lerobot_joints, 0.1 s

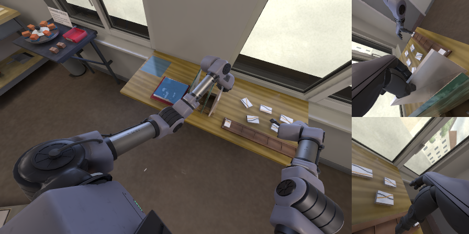R joints 70 3 8 137 33 -136, 804 -288 149, 24 -27 -93, 88 -34 32, 96, tips 15 -12 123, 26 105 124, 5 106 125, -16 106 122, -40 102 103. L joints 53 -5 59 25 -80 -75, 730 149 221, 37 11 -92, -29 96 0, 4, tips 15 -38 124, 21 -57 125, 5 -57 125, -12 -42 56, -28 -39 52. Torso joints 526. Base. Camera 203 41 796, 31 29 -91, 68 -73 0
{"right_j1.pos": 69.8, "right_j2.pos": 3.2, "right_j3.pos": 8.1, "right_j4.pos": 136.8, "right_j5.pos": 32.6, "right_j6.pos": -135.7, "right_grip.pos": 100, "right_thumb_x.pos": 15.0, "right_thumb_y.pos": -12.1, "right_thumb_z.pos": 123.1, "right_index_x.pos": 25.9, "right_index_y.pos": 105.4, "right_index_z.pos": 124.4, "right_middle_x.pos": 5.0, "right_middle_y.pos": 106.3, "right_middle_z.pos": 125.3, "right_ring_x.pos": -16.1, "right_ring_y.pos": 106.2, "right_ring_z.pos": 121.7, "right_little_x.pos": -39.7, "right_little_y.pos": 102.0, "right_little_z.pos": 103.2, "left_j1.pos": 52.9, "left_j2.pos": -5.0, "left_j3.pos": 59.4, "left_j4.pos": 24.8, "left_j5.pos": -79.8, "left_j6.pos": -74.8, "left_grip.pos": 4, "left_thumb_x.pos": 15.1, "left_thumb_y.pos": -38.1, "left_thumb_z.pos": 123.8, "left_index_x.pos": 21.3, "left_index_y.pos": -56.9, "left_index_z.pos": 125.2, "left_middle_x.pos": 5.0, "left_middle_y.pos": -56.9, "left_middle_z.pos": 124.8, "left_ring_x.pos": -11.7, "left_ring_y.pos": -42.0, "left_ring_z.pos": 55.8, "left_little_x.pos": -27.6, "left_little_y.pos": -39.4, "left_little_z.pos": 51.7, "t1.pos": 525.6, "forward.pos": 0.0, "left.pos": 0.0, "turn_left.pos": 0.0}

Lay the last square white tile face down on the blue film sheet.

{"right_j1.pos": 68.7, "right_j2.pos": 3.2, "right_j3.pos": 10.4, "right_j4.pos": 138.1, "right_j5.pos": 33.3, "right_j6.pos": -137.0, "right_grip.pos": 100, "right_thumb_x.pos": 15.0, "right_thumb_y.pos": -12.0, "right_thumb_z.pos": 123.1, "right_index_x.pos": 25.9, "right_index_y.pos": 105.4, "right_index_z.pos": 124.4, "right_middle_x.pos": 5.0, "right_middle_y.pos": 106.3, "right_middle_z.pos": 125.3, "right_ring_x.pos": -16.1, "right_ring_y.pos": 106.2, "right_ring_z.pos": 121.8, "right_little_x.pos": -39.7, "right_little_y.pos": 102.0, "right_little_z.pos": 103.2, "left_j1.pos": 55.5, "left_j2.pos": -5.1, "left_j3.pos": 62.4, "left_j4.pos": 24.4, "left_j5.pos": -84.4, "left_j6.pos": -72.4, "left_grip.pos": 0, "left_thumb_x.pos": 20.8, "left_thumb_y.pos": -73.7, "left_thumb_z.pos": 104.2, "left_index_x.pos": 19.3, "left_index_y.pos": -36.9, "left_index_z.pos": 116.1, "left_middle_x.pos": 5.0, "left_middle_y.pos": -39.5, "left_middle_z.pos": 114.9, "left_ring_x.pos": -11.6, "left_ring_y.pos": -42.0, "left_ring_z.pos": 55.6, "left_little_x.pos": -27.2, "left_little_y.pos": -38.7, "left_little_z.pos": 52.2, "t1.pos": 526.2, "forward.pos": 0.3, "left.pos": 0.0, "turn_left.pos": 0.0}
